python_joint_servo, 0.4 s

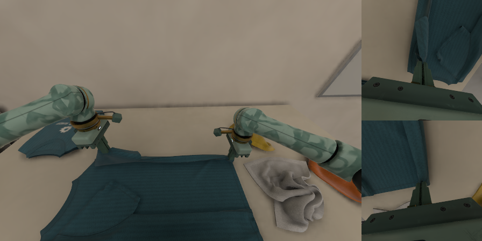R joints 77 37 -76 99 111 -114 -2, 496 -172 879, -1 1 -100, 99 15 -1, 2. L joints 71 69 -56 122 130 -126 13, 408 324 968, 0 -1 -100, -99 -15 0, 3. Torso joints 295. Base. Head 7 40. Camera 168 10 1340, 76 9 -64, 12 -99 0
right.servo_j([1.343, 0.642, -1.321, 1.723, 1.939, -1.992, -0.032])
right.gripper.move(0.002)
left.servo_j([1.232, 1.199, -0.982, 2.135, 2.264, -2.196, 0.232])
left.gripper.move(0.003)
torso.move(0.295)
base.move(0.000, 0.000, 0.000)
head.move(0.122, 0.699)

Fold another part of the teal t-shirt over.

right.servo_j([1.342, 0.646, -1.312, 1.692, 1.938, -1.989, -0.064])
right.gripper.move(0.000)
left.servo_j([1.256, 1.153, -0.998, 2.092, 2.269, -2.221, 0.243])
left.gripper.move(0.000)
base.move(-0.007, 0.001, 0.007)
head.move(0.125, 0.699)
